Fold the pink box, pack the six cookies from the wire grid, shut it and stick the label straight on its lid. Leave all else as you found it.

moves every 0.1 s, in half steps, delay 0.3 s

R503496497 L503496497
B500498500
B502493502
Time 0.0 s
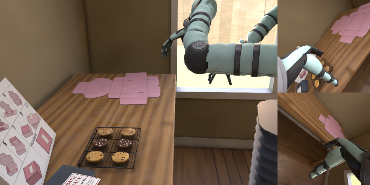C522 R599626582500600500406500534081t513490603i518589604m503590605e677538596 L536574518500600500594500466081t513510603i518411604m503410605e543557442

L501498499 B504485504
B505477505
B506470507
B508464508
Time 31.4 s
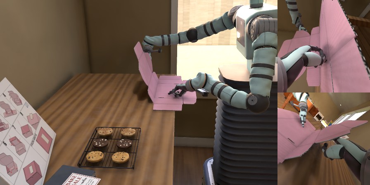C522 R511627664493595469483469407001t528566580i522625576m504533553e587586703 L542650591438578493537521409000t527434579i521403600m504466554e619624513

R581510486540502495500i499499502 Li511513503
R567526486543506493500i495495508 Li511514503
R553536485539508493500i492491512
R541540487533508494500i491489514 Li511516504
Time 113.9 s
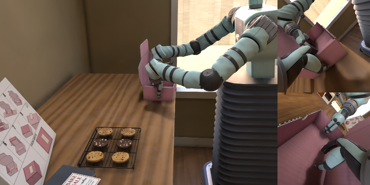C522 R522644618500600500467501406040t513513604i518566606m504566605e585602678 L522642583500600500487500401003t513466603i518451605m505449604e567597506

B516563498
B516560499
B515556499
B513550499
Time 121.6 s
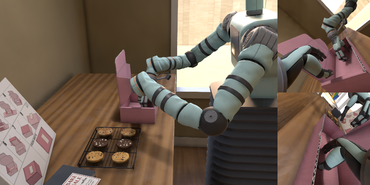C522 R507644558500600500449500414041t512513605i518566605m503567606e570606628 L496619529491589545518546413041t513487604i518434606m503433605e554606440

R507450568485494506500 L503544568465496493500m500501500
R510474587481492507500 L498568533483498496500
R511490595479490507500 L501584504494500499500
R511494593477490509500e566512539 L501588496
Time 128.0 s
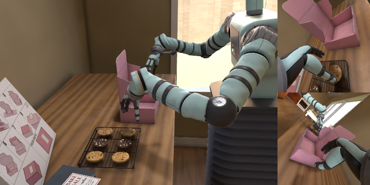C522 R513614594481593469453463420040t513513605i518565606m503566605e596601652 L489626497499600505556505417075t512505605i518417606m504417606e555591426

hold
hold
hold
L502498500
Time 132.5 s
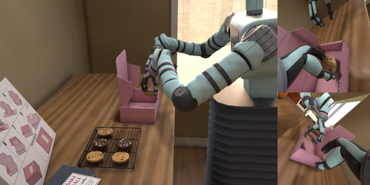C522 R513614594481593469453463420040t513513605i518565606m503566605e596601652 L509626558501600498563498422053t513497605i518432606m503432605e538599468

L492554499
L499546496502500502500
L501526496
hold
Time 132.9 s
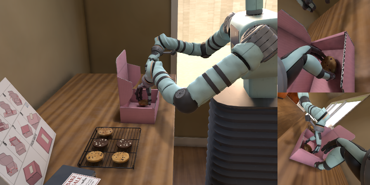C522 R513614594481593469453463420040t513513605i518565606m503566605e596601652 L503641562501600499563498422053t513497605i518432606m503432605e540603474

hold
L502498498
hold
hold
Lt500493500i499504499m500503499
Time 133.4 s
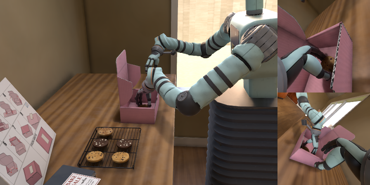C522 R513614594481593469453463420040t513513605i518565606m503566605e596601652 L503646562500600500563499422053t513497605i518432606m503432605e542605474

Lt500501500i500501500m500501500
Li500499500m500499500
Lt500501500i500498500m500498500
Lt500501500i500497500m500497500
Lt500502500i500497500m500497500
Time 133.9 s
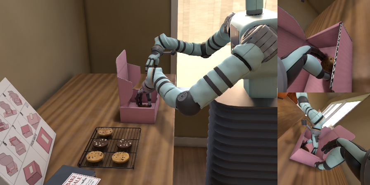C522 R513614594481593468453463420040t513513605i518565606m503566605e596601652 L503646562500600500563499422055t513499605i518432605m503432605e542606474

Lt500508500i500488500m500487500
Li500488500m500487500
Lt500504500
Lt500499500
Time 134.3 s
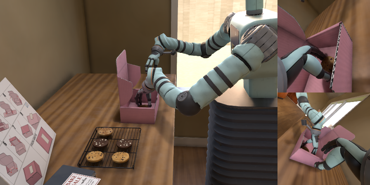C522 R513614594481593468453463420040t513513605i518565606m503566605e596601652 L503646562500600500563499422060t513501605i518428606m503428605e542606474

hold
hold
L502478498
L504442497
L519416491
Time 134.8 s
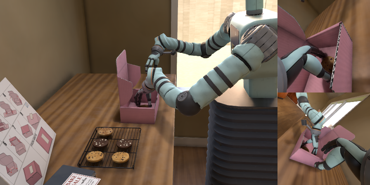C522 R513614594481593468453463420040t513513605i518565606m503566605e596601652 L503646562500600500563499422076t513505605i518417606m503416605e542606474

L540404480
L544414454
L529442417
L511470391
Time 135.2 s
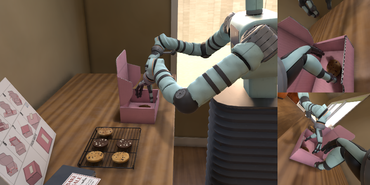C522 R513614594481593468453463420040t513513605i518565606m503566605e596601652 L504636561500600500563500422076t513505604i518417606m503416605e540603473

L497488377
L491496374
L489500374
L485500375
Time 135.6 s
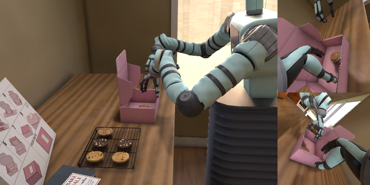C522 R514614594481593468453463420040t513513605i518565606m503566605e596601652 L510623545499600500563500422076t513505604i518417606m503416605e540599457

L479500376e556472411
L457504393
L423508424
L396510452498496500500
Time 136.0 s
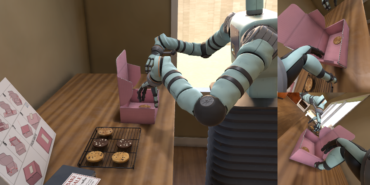C522 R513614594481593468453463420040t513513605i518565606m503566605e596601652 L507622515500600500563500422076t513505604i518417606m503416605e550594433

L383512472
L380512482500496500500
L381512486500496502500
L401528487498496502500
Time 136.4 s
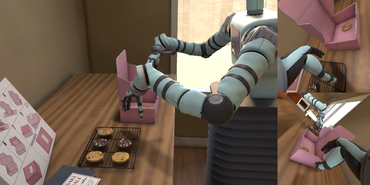C522 R513614594481593469453463420040t513513605i518565606m503566605e596601652 L488625500501600500564500423076t513505604i518417606m503416605e553590427

L434552491
L467552496
L490526499
hold
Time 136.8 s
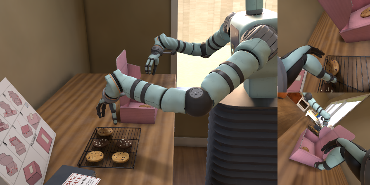C522 R513614594481593469453463420040t513513605i518565606m503566605e596601652 L465631497502600500565499424076t513505604i518417606m503416605e542589440

hold
hold
L506516503500498502500t500495500i500504500m500505500
L511532507
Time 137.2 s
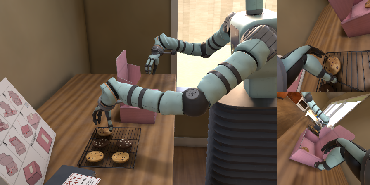C522 R513614594481593469453463420040t513513605i518565606m503566605e596601652 L462636496501600500566499425076t513505604i518417606m503416605e540592445

L508526503500500502500t500495500i500504500m500505500
L504514501t500495500i500504500m500505500
L502506500t500495500i500504500m500505500
L502500500t500495500i500504500m500505500
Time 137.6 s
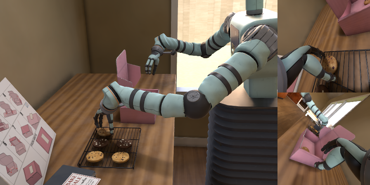C522 R513614594481593469453463420040t513513605i518565606m503566605e596601652 L463641497500600500566500425068t513501605i518421606m503420605e542594445

Lt500495500i500504500m500505500
Lt500495500i500504500m500505500
Lt500499500i500504500m500505500
Lt500497500i500501500m500501500
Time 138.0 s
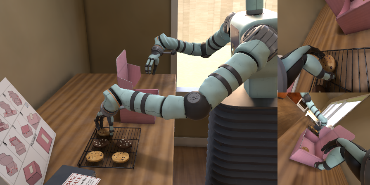C522 R513614594481593469453463420040t513513605i518565606m503566605e596601652 L463643497500600500566500425057t513495604i518425606m503426605e542595446

Lt500491500i500503500m500502500
Lt500485500i500506500m500503500
Lt500485499i499507500
Lt500485499i499509500m500505499
L504492499m500506499
L508462501t501487499
L518432501
L553432507
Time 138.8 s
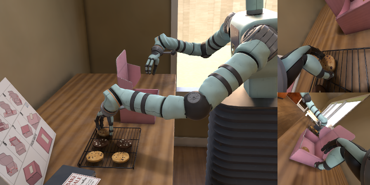C522 R513614594481593469453463420040t513513605i518565606m503566605e596601652 L463643497499600500566500425053t513493605i518427606m503427605e542595446

L591448514500502500500e535498445
L613462515500504498500e545504443
L620472518502504498500
L620476522502504498500
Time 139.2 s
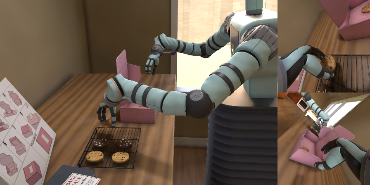C522 R513614594481593468453463420040t513513605i518565606m503566605e596601652 L468632498499600500566500425053t513493605i517427606m503428605e544592439

L616476532
L589482562
L560490595499502496500
L536492614e451530582
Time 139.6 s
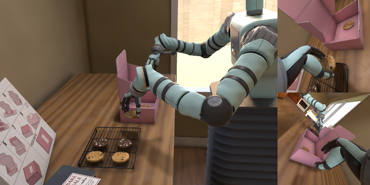C522 R514614594481593469453463420040t513513605i518565606m503566605e596601652 L493625502498600500564501424053t513493605i517427606m503428605e554592427

L521494620e449530598
L515494623e450522604
L515496621t499486499e457518609
L512500619
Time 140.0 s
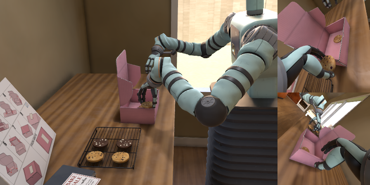C522 R513614594481593469453463420040t513513605i518565606m503566605e596601652 L507623520500600499564500423053t513493605i517427606m503428605e549595436

L506506614
L482530587
L459556554
L461564526
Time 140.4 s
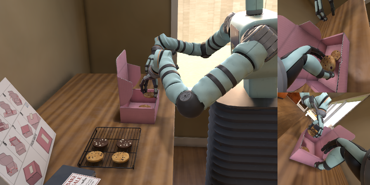C522 R513614594481593469453463420040t513513605i518565606m503566605e596601652 L510623544500600499564499423053t513493605i517427606m503428605e539599460

L475560508
L488554500
L495546497
L499526496502500502500
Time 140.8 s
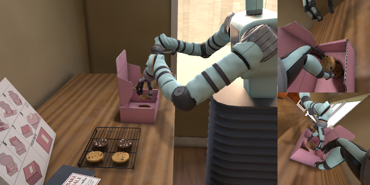C522 R513614594481593469453463420040t513513605i518565606m503566605e596601652 L504634562501600499564498423053t512493605i517427606m503428605e539601474

L501508496t502486499
hold
hold
hold
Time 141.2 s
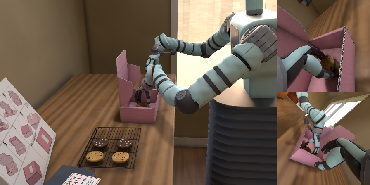C522 R513614594481593469453463420040t513513605i518565606m503566605e596601652 L502643562500600499563499423053t512493605i517427606m503428605e541605474

hold
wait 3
Lt500493500i500504500m500503500
Lt499500500i500501500m500501500
Lt500501500i500499500m500499500
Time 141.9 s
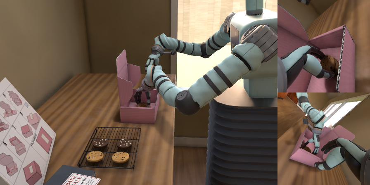C522 R513614594481593468453463420040t513513605i518565606m503566605e596601652 L502644562500600500564500423055t513494605i518427606m503427605e541605474

Lt500501500i500498500m500498500
Lt500502500i500497500m500497500
Lt500502500i500497500m500497500
Lt500509500i500492500m500492500
Lt500509500m500492500
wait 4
